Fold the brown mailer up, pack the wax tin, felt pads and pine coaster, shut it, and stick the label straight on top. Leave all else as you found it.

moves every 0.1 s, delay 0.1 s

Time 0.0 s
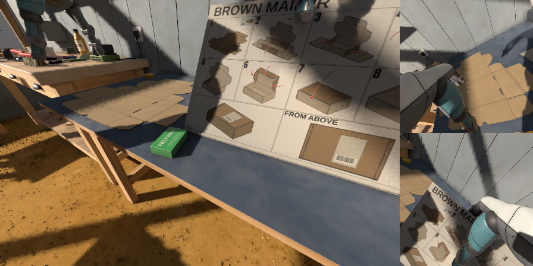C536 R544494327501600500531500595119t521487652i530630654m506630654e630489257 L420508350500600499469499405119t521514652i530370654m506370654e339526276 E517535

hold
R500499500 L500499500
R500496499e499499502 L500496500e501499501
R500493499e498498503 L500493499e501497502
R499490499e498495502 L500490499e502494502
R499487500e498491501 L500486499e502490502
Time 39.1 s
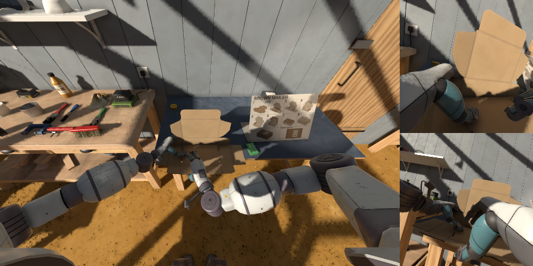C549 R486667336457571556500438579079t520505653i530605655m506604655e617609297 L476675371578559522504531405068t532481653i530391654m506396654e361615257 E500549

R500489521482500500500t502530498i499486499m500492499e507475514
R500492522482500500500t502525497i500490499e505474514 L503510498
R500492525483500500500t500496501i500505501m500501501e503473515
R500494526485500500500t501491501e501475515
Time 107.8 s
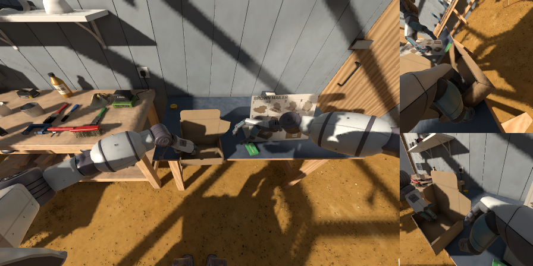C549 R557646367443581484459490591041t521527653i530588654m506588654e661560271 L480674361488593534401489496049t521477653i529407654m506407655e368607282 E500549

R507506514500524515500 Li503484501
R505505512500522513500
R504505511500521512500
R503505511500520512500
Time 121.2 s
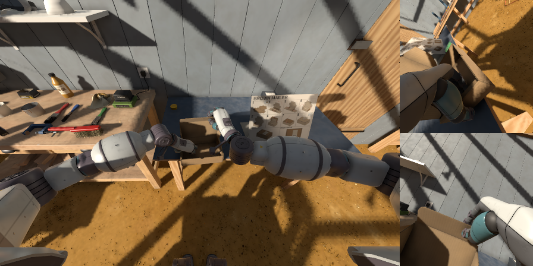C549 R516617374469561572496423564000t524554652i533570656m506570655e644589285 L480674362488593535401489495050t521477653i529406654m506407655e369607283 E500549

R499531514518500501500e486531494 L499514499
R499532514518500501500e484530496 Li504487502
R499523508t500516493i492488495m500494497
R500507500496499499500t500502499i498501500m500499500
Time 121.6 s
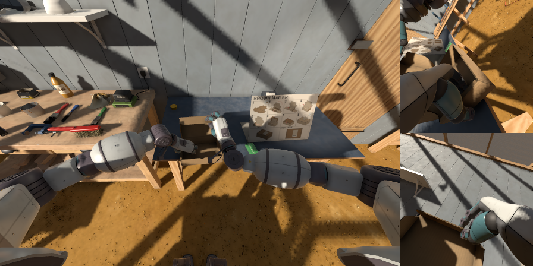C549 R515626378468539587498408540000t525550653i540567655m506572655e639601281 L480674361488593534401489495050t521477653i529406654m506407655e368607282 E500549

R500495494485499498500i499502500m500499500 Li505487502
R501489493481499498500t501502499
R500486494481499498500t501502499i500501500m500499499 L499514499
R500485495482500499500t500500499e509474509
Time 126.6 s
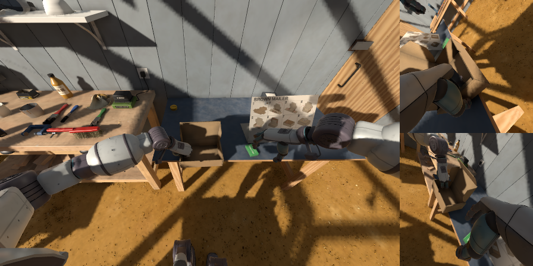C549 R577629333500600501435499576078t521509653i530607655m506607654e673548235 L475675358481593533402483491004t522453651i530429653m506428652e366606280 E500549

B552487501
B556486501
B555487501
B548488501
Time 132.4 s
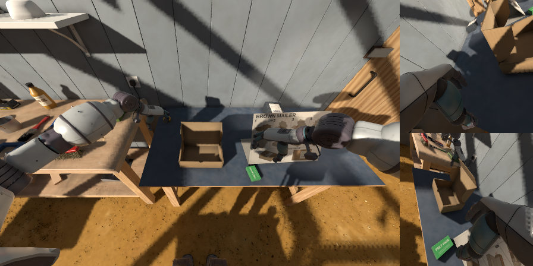C549 R576630332500600500435500576078t521509653i530607655m506607654e673548235 L439650398492599509422499437086t521495654i530389655m505388654e361593284 E500549

L501506552498486497500
L501507552498486497500
L501507551499487497500
L501509548499487497500
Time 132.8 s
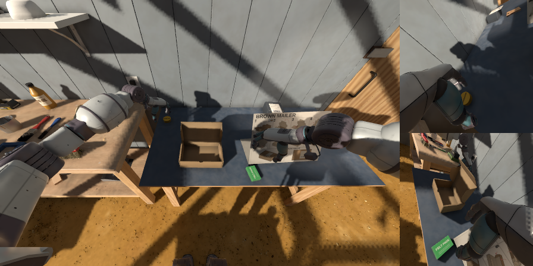C549 R576630332500600500435500576078t521509653i530607655m506607654e673548235 L439652420496600502437500422086t521495654i530389655m505388654e375595298 E500549

L501516540499489498500
L501530524500494499500
L501538510501497500500
L500526502e506507500
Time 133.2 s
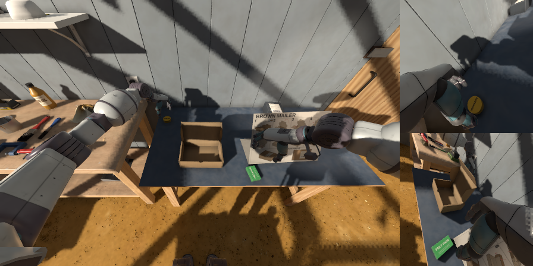C549 R576630332500600500435500576078t521509653i530607655m506607654e673548235 L440660436501600499449499414086t521495654i530389655m505388654e389596309 E500549

hold
hold
hold
hold
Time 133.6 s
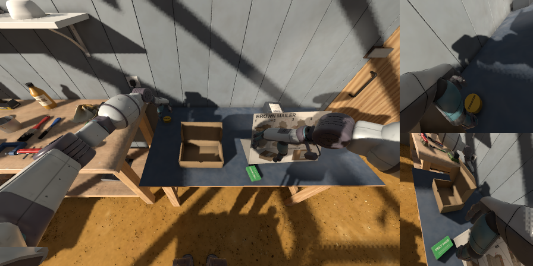C549 R577630332500600500435500576078t521509653i530607655m506607654e673548235 L440666437501600500450500413086t521495654i530389655m505388654e391598309 E500549

hold
L500500500
L500499499
hold
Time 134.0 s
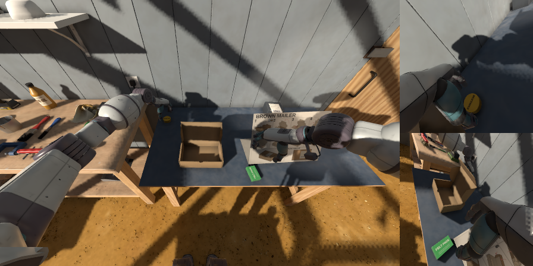C549 R576630332500600500435500576078t521509653i530607655m506607654e673548235 L440666437500600500450500413086t521495654i530389655m505388654e391598309 E500549

hold
hold
L501510501
L501518501
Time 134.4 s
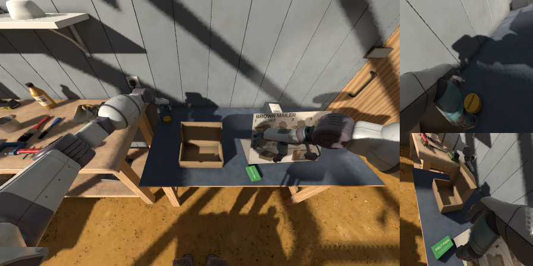C549 R576630332500600500435500576078t521509653i530607655m506607654e673548235 L440666437500600500450500413086t521495654i530389655m505388654e391598309 E500549

L500522500
L499517501i500501500m500502500
L500511500t500496500i500504500m500505500
L501505499t500493500i500508500m500509500
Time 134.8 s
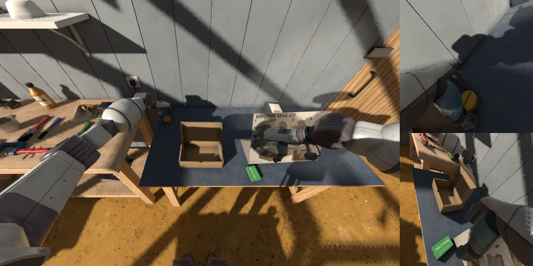C549 R576630332500600500435500576078t521509653i530607655m506607654e673548235 L440674437500600500450500413086t521495654i530389655m505389654e394601309 E500549

L500502500t500490500i500510500m500511500
Lt500490500i500511500m500511500
L500502500t500490500i500511500m500511500
Lt500491500i500511500m500511500
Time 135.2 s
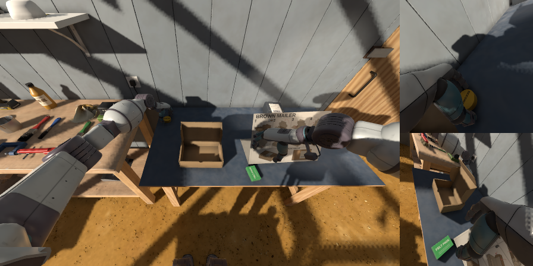C549 R576630332500600500435500576078t521509653i530607655m506607654e673548235 L440675437500600500450500413066t521486654i530400655m506400655e395601309 E500549

L500502500t500491500i500505500m500505500
Lt500501500i500501500m500501500
L500502500t500496499i500504499m500501499
Lt501490498i500508498m500504499
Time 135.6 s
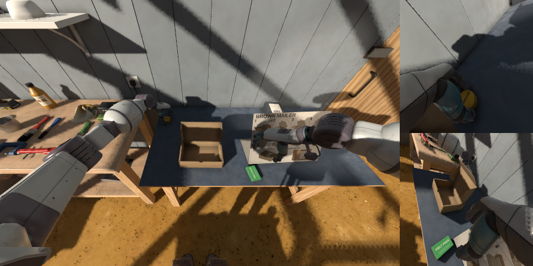C549 R576630332500600500435500576078t521509653i530607655m506607654e673548235 L440675437500600500450500413052t521480654i530407655m505408655e395602309 E500549

L500502500t501484498i500511498m500505499
Lt501485498
L499495500t501483498i500512499m501507499
L499488500i500512498
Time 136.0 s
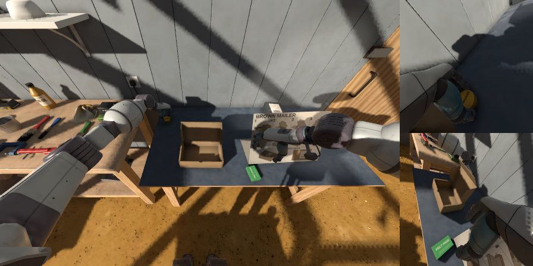C549 R576630332500600500435500576078t521509653i530607655m506607654e673548235 L440676437500600500450500413050t521479653i530409654m505408654e395602309 E500549

L500478500
L501473500
L500468500
L500467500
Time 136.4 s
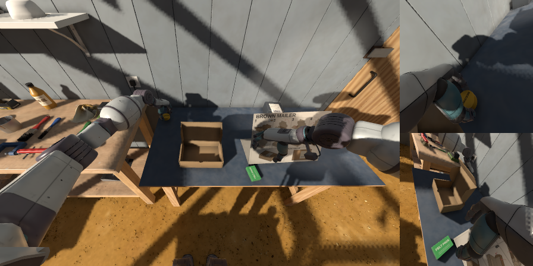C549 R576630332500600500435500576078t521509653i530607655m506607654e673548235 L440666437500600500450500413050t521480653i531410655m506409655e392599308 E500549

L500477500
hold
L500501500
hold
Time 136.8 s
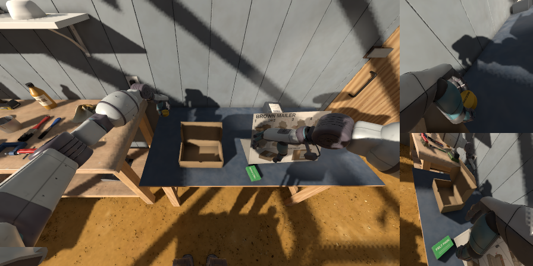C549 R576630332500600500435500576078t521509653i530607655m506607654e673548235 L440659437500600500450500413050t521480653i531410655m506409655e389596309 E500549

hold
hold
L500500499
L499500499
hold
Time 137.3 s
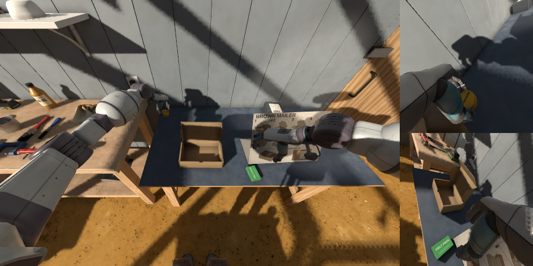C549 R576630332500600500435500576078t521509653i530607655m506607654e673548235 L440659437500600500450500413050t521480653i531410655m506409655e390596309 E500549

Lt502482497i499510498
hold
hold
L500496477500498500500e477500484
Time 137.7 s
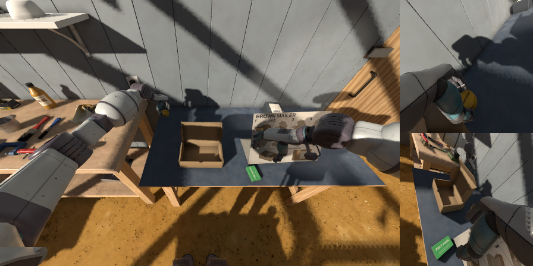C549 R576630332500600500435500576078t521509653i530607655m506607654e673548235 L440659437500600500450500413050t522480653i530410655m506409655e389596308 E500549

L500492455500496500500e458502467
L498490444500495500500e455502461
L499489444500494500500
L500490446500494500500
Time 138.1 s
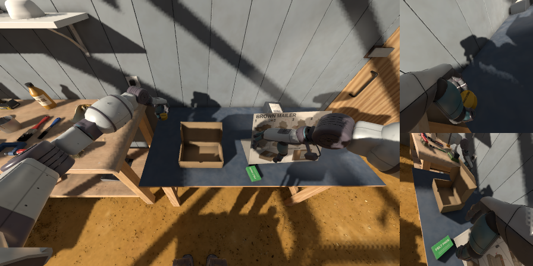C549 R577630332500600500435500576078t521509653i530607655m506607654e673548234 L440656421500600500454500411050t522480653i530410655m506409655e376597297 E500549

L501492446499495499500
L501491447499495499500
L500490446499495499500
L499491445499495500500e474489468
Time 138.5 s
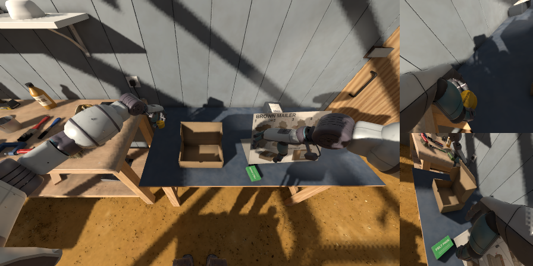C549 R576630332500600500435500576078t521509653i530607655m506607654e673548234 L439652398500600501462501407050t522480653i530410655m506409655e361596281 E500549

L499491446499494500500e475487469
L503491447499494499500
L506493448498495500500
L511493451499495500500
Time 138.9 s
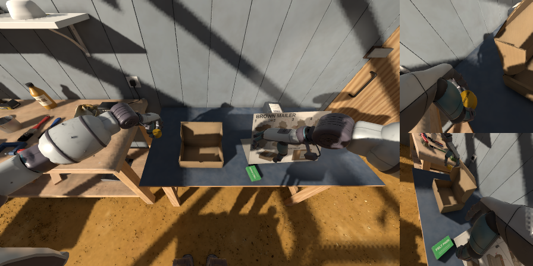C549 R577630332500600500435500576078t521509653i530607655m506607654e673548235 L440648375500600501470501405050t522480653i530410655m506409655e351592267 E500549

L516496453499495500500
L522499454499495500500
L528500457499494500500
L534502460499494500500e509517502
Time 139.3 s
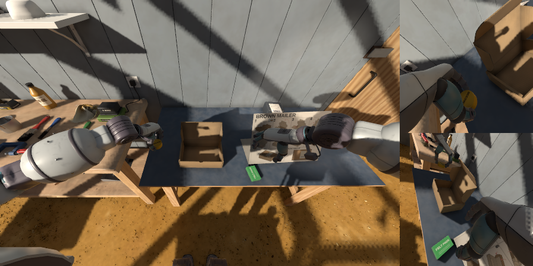C549 R576630332500600500435500576078t521509653i530607655m506607654e673548235 L446646354500600501477501403050t522480653i530410655m506409655e347592259 E500549

L538503462499495500500
L541504468499495500500
L543505476499495500500
L546506486499494500500
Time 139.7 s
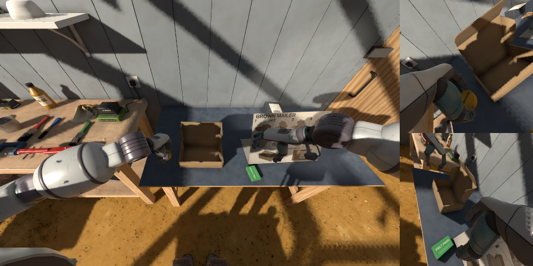C549 R576630332500600500435500576078t521509653i530607655m506607654e673548235 L461647338501600501486501401050t522480653i530410655m506409655e353602261 E500549

L549507496500494501500e547539530
L550508505500495501500e551535533
L548507513500496501500e551530531
L537508522499497500500e543521527
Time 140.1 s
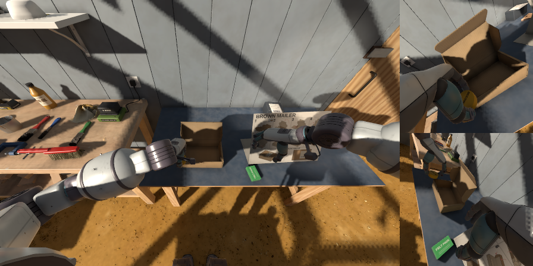C549 R576630332500600500435500576078t521509653i530607655m506607654e673548235 L481650335500600500494500400050t522480653i530410655m506409655e372618272 E500549

L524507530500497500500e530510522
L511511533
L503515532
L500525523
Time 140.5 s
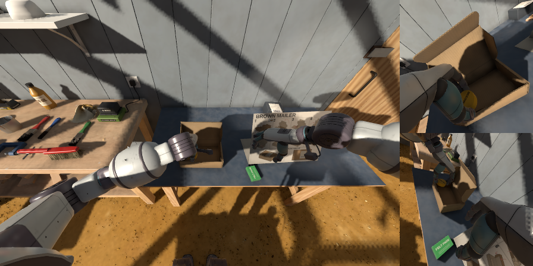C549 R576630332500600500435500576078t521509653i530607655m506607654e673548235 L493654347500600500499500400050t522480653i530410655m506409655e386624281 E500549

L499531515
L499534507e499506491
L499532503e498505491
L499526501
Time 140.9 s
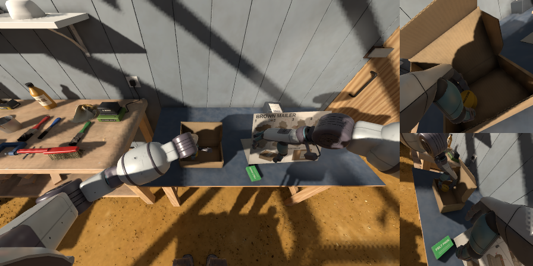C549 R576630332500600500435500576078t521509653i530607655m506607654e673548235 L493666354500600499499499400050t522480653i530410655m506409655e388626280 E500549

L499520500t501487498i499508498m500505498
L500512500t500496500i500503500m500502500
Lt500501500i500499500m500499500
hold
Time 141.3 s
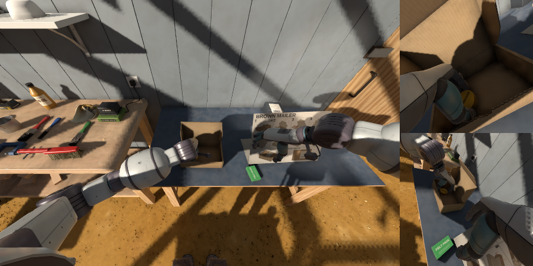C549 R576630332500600500435500576078t521509653i530607655m506607654e673548235 L493675355500600500498500400050t522480653i530410654m506409654e388628277 E500549

Li500499500m500499500
Lt500501500i500499500m500499500
Lt500502500i500497500m500497500
Lt500506500i500491500m500491500
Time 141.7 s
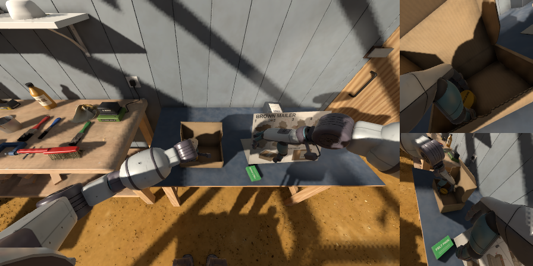C549 R576630332500600500435500576078t521509653i530607655m506607654e673548235 L493675354500600500498500400054t522482653i530408655m506408655e388628277 E500549

Lt499508500i500490500m500490500
Lt499505500
Lt500501500
Lt500498500
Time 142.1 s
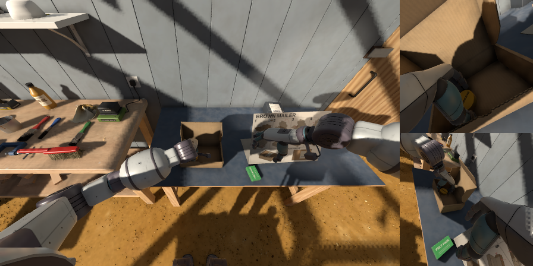C549 R576630332500600500435500576078t521509653i530607655m506607654e673548235 L493675355500600500498500400070t522489654i530398655m506398655e388628277 E500549

hold
hold
R494510517500490500500 L500481499
R489519534500479500500 L500463498e497490511
R487523542499475500500 L500459496e496489512
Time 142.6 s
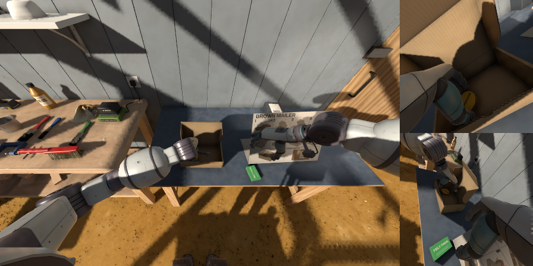C549 R575633337500600500427500569078t521509653i530607655m506607654e673549239 L493669355500600501498501400069t522487654i530398655m506397655e388628279 E500549

R488523539499475501500 L500464491e497492509
R491521526500476501500 L499469478e496496502
R495518511501476500500 L498474466e493498496
R499517495501475500500 L494476462e489497492
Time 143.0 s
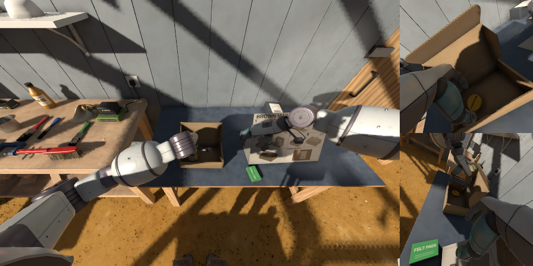C549 R571642350500600499407500538078t521509653i530607655m506607654e667555258 L493655347500600501498501400069t522487654i530398655m506397655e386624280 E500549

R503516482501475500500 L489476466500501499500e485494491
R507515470500476500500 L481471479e477487492
R509516461499476500500 L472466491500502498500e472480493
R510515460500478500500 L467461499500502497500e467473493
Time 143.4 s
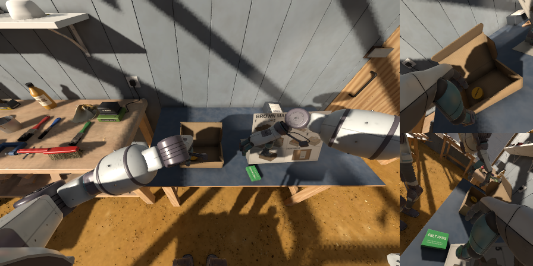C549 R572650341500600500400500501078t521509653i530607655m506607654e665559263 L487643336502600502497502400069t522487654i530398655m506397655e379622277 E500549

R509522463499481500500 L465461501500502497500e465470491
R505531477499488499500 L465460503501502498500e465467489
R503538490499494499500 L464462504501502498500
R501527497 L462467504500502497500
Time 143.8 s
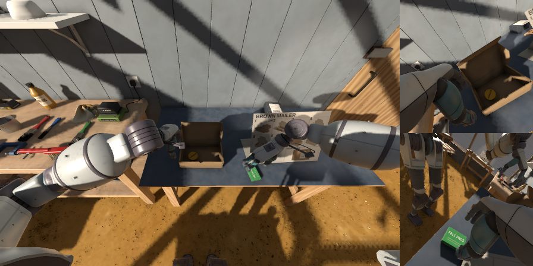C549 R575661329500600500402500478078t521509653i530607655m506607654e666561260 L472626337506600503494504400069t522487654i530398655m506397655e364609274 E500549

R500510499 L459470504500502497500
L456474503501502497500
L453480503501502497500
L451485503501501496500
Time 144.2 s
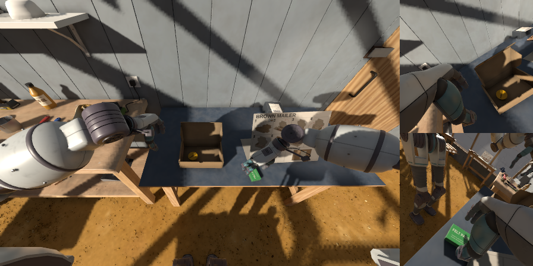C549 R575665328500600500403500477078t521509653i530607655m506607654e665563261 L454614338510599504491505401069t522487654i530398655m506397655e348592261 E500549

L449488505501501496500e464434449
L448491505501502497500
L447492505502502497500
L447492504502502496500
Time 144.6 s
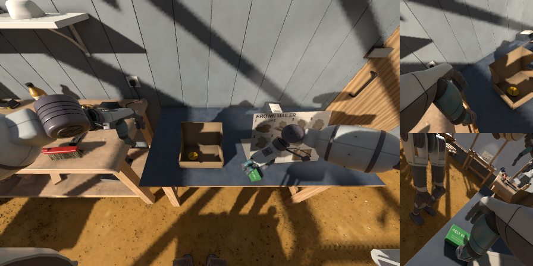C549 R575665328500600500403500477078t521509653i530607655m506607654e665563260 L433608340515599505489507401069t522487654i530398655m506397655e333565240 E500549

L447492504501502496500
L447491505501502497500
L446492505501502497500
R500500501 L446492505501501496500e508448478
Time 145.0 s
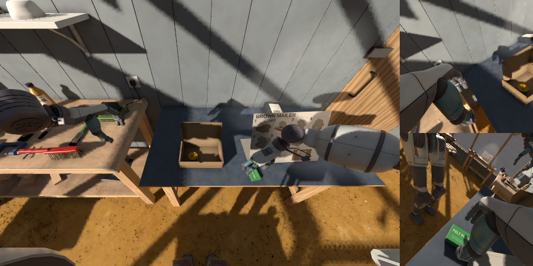C549 R575665328500600500403500477078t521509653i530607655m506607654e665563261 L410604343520598507486510402069t522487654i530398655m506397655e329532224 E500549

L447492505501501496500e508460482
L447492504501502497500e506474484
L446492504501502497500e503491484
L447491505501501497500e500505485
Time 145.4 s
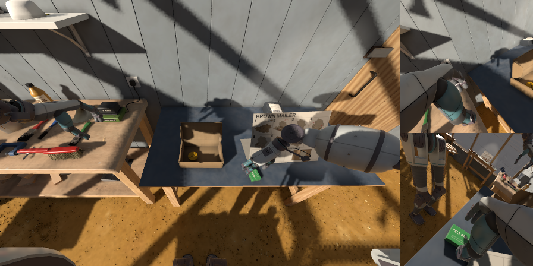C549 R575665328500600500403500477078t521509653i530607655m506607654e665563261 L387601345525597508484512402069t522487654i530398655m506397655e332514215 E500549

L451493504501501497500
L470495502
L490499500500501500500
L501501500
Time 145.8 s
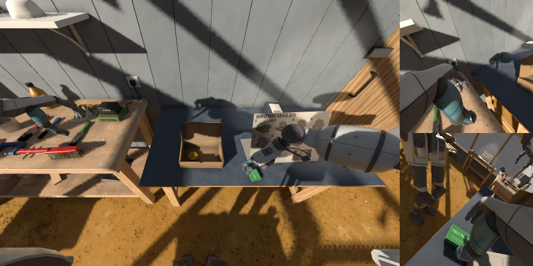C549 R575665328500600500403500477078t521509653i530607655m506607654e665563261 L371598346528595509483514402069t522487654i530398655m506397655e332517209 E500549

hold
hold
hold
R500499500
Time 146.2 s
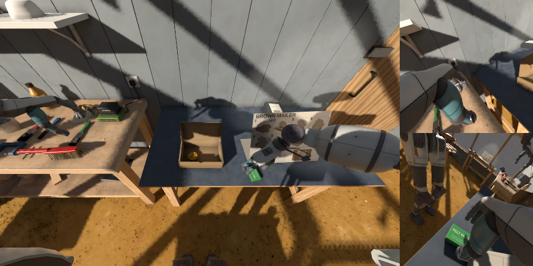C549 R575665328500600500403500477078t521509653i530607655m506607654e665563260 L371598346528596509482514403069t522487654i530398655m506397655e332517209 E500549

R500499499
hold
R500500500
hold
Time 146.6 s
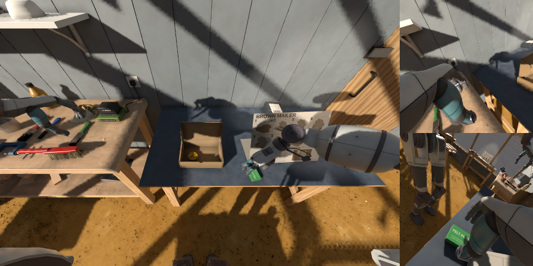C549 R575665327500600500403500477078t521509653i530607655m506607654e665563260 L371598346528596509482514403069t522487654i530398655m506397655e332517209 E500549

hold
R500509500500502500500
R501518499500503500500
R501521499
R501517500t500503500i500499500m500498500
